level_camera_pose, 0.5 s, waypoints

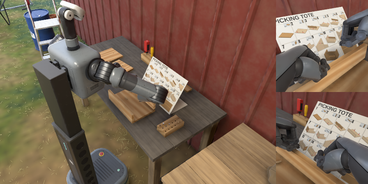R 31 1131 1316, -22 92 33, 66 -11 74, 0, tips 39 65 102, 25 42 65, 6 40 64, -13 38 60. L -37 1153 1402, 29 87 -40, -93 15 -34, 0, tips 37 -63 102, 25 -43 65, 6 -40 65, -13 -38 60. Base. Camera 2048, -1 66 76, 100 1 0
R508783579478592533566489574000t500500500i500500500m500500500r500500500 L491788601529587460407515466000t500500500i500500500m500500500r500500500 B500500500

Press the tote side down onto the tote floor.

R508793576472587540563485576000t499499500i500500499 L491792600529587459407515465000t499499500r500500499
